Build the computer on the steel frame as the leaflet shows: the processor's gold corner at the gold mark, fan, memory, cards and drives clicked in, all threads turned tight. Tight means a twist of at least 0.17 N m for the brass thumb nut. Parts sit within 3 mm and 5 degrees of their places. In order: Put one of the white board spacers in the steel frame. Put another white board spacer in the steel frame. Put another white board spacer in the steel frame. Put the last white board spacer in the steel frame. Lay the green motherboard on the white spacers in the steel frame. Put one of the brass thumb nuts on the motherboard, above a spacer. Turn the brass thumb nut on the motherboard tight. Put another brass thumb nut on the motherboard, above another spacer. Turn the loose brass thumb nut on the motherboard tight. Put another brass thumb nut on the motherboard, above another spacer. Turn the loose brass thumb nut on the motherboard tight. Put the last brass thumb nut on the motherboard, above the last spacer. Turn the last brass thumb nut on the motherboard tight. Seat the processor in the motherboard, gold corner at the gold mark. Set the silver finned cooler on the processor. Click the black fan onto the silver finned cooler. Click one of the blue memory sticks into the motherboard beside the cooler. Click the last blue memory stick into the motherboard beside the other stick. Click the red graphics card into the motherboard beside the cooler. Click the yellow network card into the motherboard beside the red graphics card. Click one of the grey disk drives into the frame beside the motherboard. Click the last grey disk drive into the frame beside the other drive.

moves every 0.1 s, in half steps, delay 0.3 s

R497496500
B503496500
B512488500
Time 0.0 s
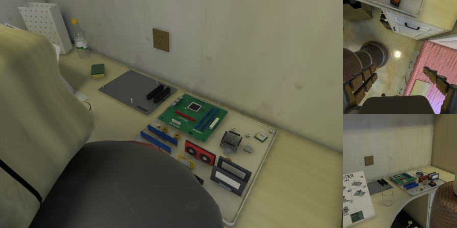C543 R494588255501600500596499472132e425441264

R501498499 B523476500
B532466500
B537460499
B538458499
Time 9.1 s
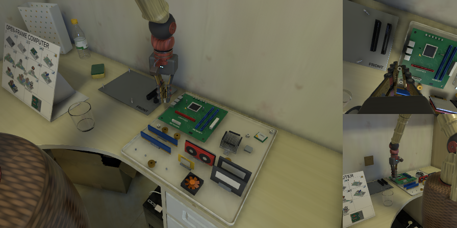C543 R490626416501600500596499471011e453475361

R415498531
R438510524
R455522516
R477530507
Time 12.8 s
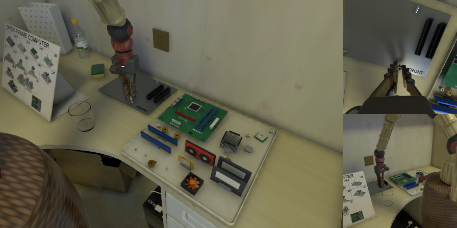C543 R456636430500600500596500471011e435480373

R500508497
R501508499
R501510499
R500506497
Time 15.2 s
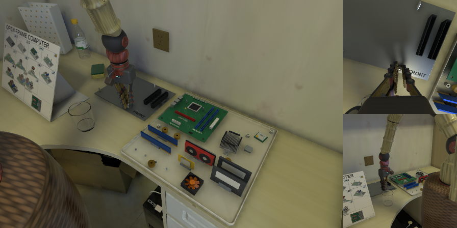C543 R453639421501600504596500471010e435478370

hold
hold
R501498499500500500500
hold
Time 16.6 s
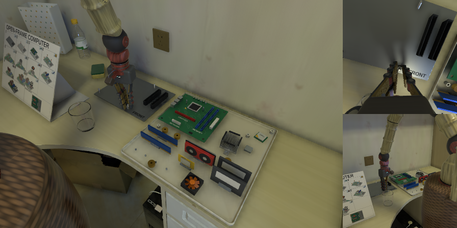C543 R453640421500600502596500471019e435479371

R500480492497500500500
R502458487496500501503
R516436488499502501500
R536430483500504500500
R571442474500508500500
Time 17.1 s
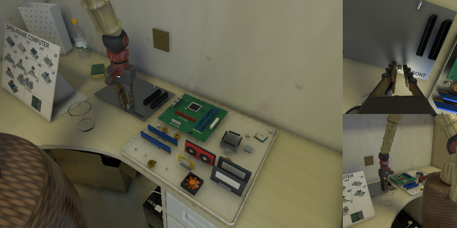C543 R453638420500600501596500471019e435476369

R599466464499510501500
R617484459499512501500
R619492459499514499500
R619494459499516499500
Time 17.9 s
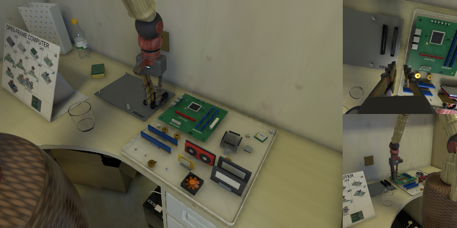C543 R489624408499600500590501457022e455471356

R617494459499518499500
R615494460499518499500
R616492462500518497500
R615494460500516497500
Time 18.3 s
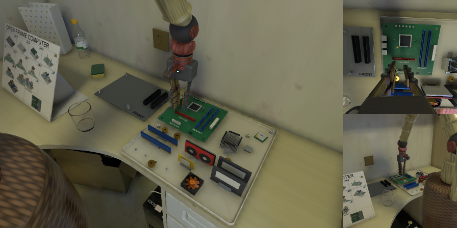C543 R514623399499600500584501446022e468475349

R615492460500516497500
R612494460500514500500
R608492461500514500500
R598494465500512497500
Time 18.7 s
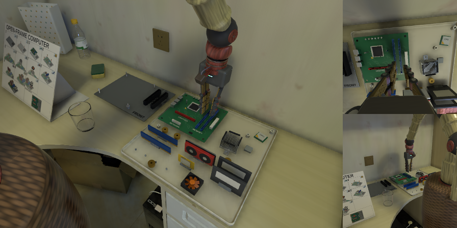C543 R539623391499600500577501436022e480482344

R584496470500508497500
R563506478500506497500
R546518482
R524526491500502497500
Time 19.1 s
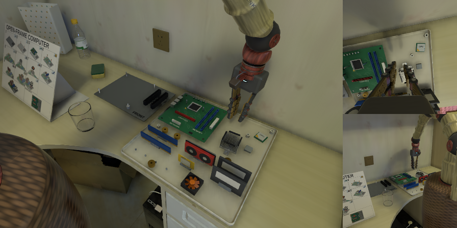C543 R561622383499600500570501429022e490491339

R510524496
R500512497
hold
hold
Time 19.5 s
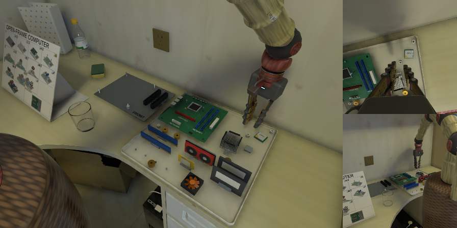C543 R570627381499600500569501427022e494498338

hold
hold
hold
R496496501
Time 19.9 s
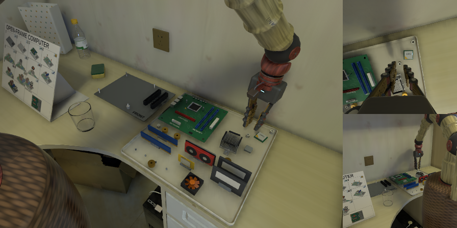C543 R570628380500600500569500427022e494498338

hold
hold
hold
hold
hold
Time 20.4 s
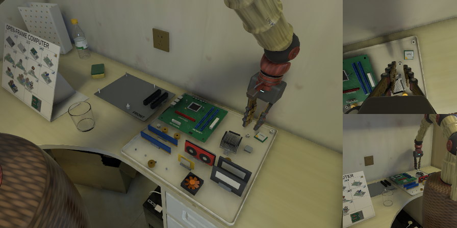C543 R570628381500600500569500427022e494498338

hold
R496512496
R495530494499502501500
R495546494
R499546499
R497538500
R496522498501500499486
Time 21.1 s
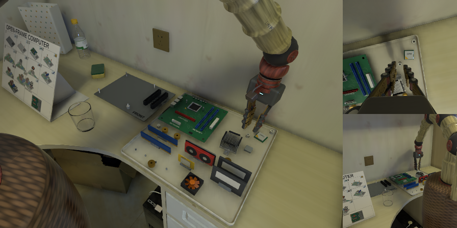C543 R570633380499600500568500427022e495503338

R496508498
R497502497
hold
hold
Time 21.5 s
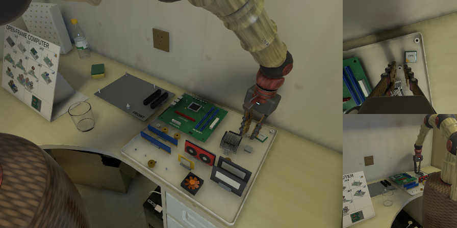C543 R570640380499600500568500427022e496507339

hold
hold
hold
hold
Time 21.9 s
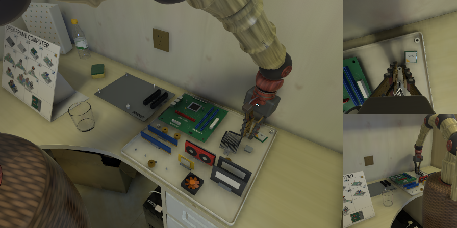C543 R570641380500600500568500427012e496508339

R496474501
R491452502
R478432515
R459432529
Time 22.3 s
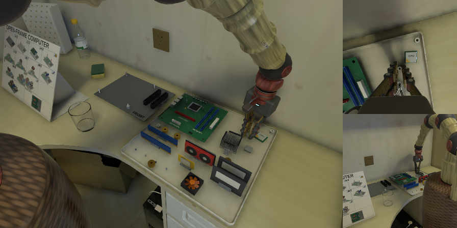C543 R570641380500600500568500427011e496508339

R434450552
R412474569
R400492577
R401492579500500500500
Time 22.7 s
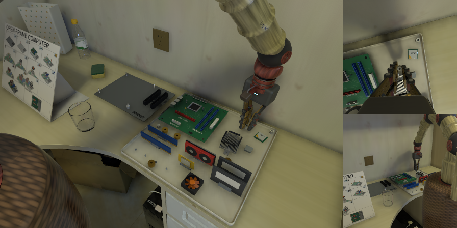C543 R564628385500600501568500427011e490495341

R400494577
R400494575
R400494575
R400494577
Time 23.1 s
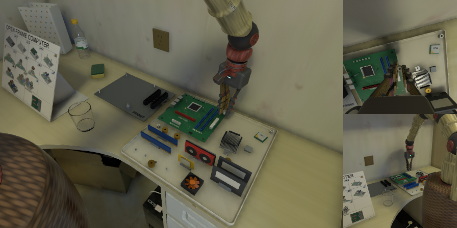C543 R544627401500600500568499427011e479489351

R401494579
R400496577
R400494577
R401492579
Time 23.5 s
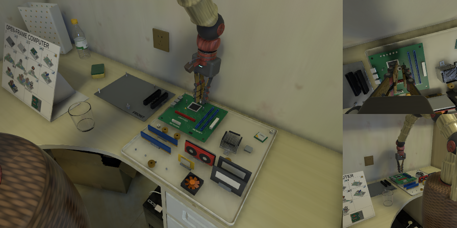C543 R524626418500600500568500427011e468487360

R403494578
R402496576500500500500
R400496577
R400494577
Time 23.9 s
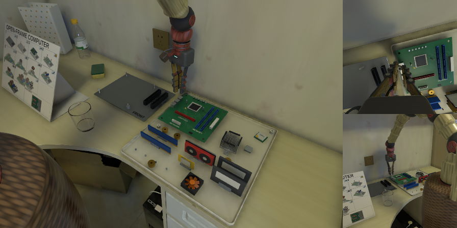C543 R503626434500600500568500427011e457487369

R401494579
R402494576
R403494578
R404494576
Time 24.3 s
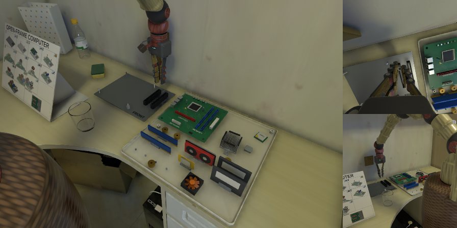C543 R482626451501600499568499427011e445490378

R406498575
R409496572
R418496564
R431498555
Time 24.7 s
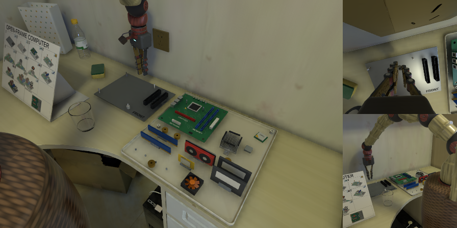C543 R462625468501600499568499427011e434497386

R447510540
R463522528
R481528515
R493524504
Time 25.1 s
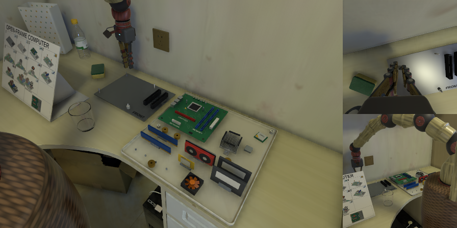C543 R445626481500600499568499427011e425505392

R500514497
hold
hold
hold
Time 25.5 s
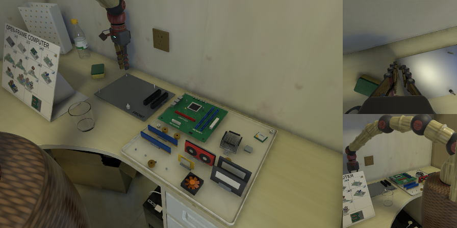C543 R441632485500600500568500427011e424510394

hold
R502496496
R505496493
hold
hold
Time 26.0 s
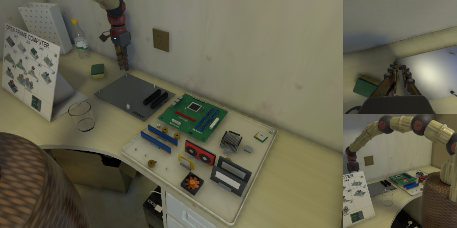C543 R441632484500600500568500427011e424510394

hold
hold
hold
hold
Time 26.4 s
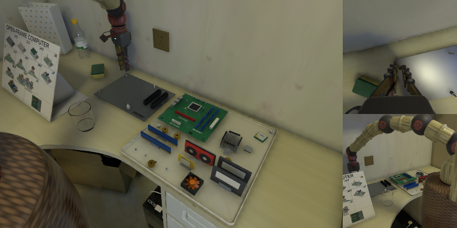C543 R441632484500600500568500427011e424510394

R502498496
R499500496
R499502496
R499502496
R502504496
R502506496
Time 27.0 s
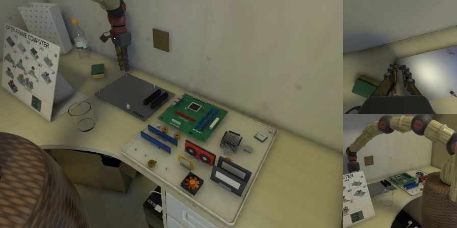C543 R441633484500600500568500427011e424510394

R502508496
R500508497
R500508497
R500506497
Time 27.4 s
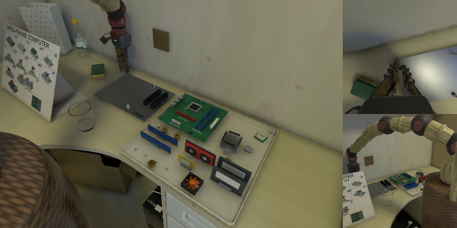C543 R441635484500600500568500427011e424512394

R500506497
R502508496
R502508496
R502508496
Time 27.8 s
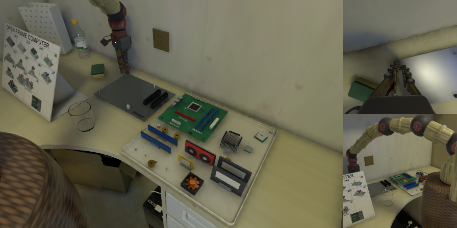C543 R441637484500600500568500427011e424514394

R500508497
R500506497
hold
hold
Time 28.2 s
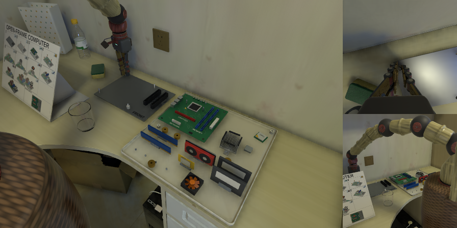C543 R441640484500600500568500427011e424516395

R502496496500500500510
R502496496500500500509
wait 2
R500496497
hold
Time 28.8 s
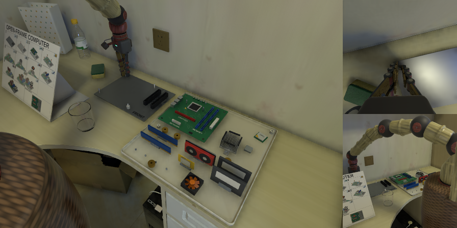C543 R441640484500600500568500427011e424516395

hold
hold
R502474496
R503452492
